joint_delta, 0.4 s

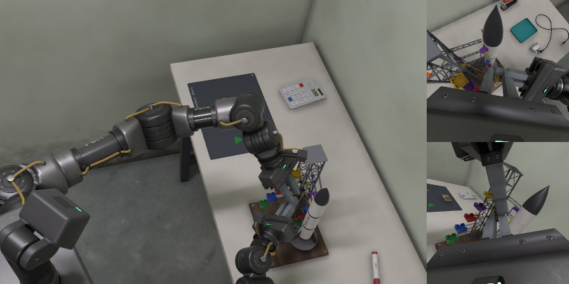R joints 66 19 -99 89 37 -40 -160, 706 10 235, 90 43 -2, 34 -68 65, 7. L joints 82 9 -57 53 -76 -9 -119, 709 18 261, 26 -55 -79, -90 -44 1, 20. Torso joints 765. Base. Camera 82 -436 1553, 34 45 -83, 85 -52 6

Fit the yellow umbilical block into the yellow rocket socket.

R503501502504496496501499 L523520468529502533533500 T496 B500500500
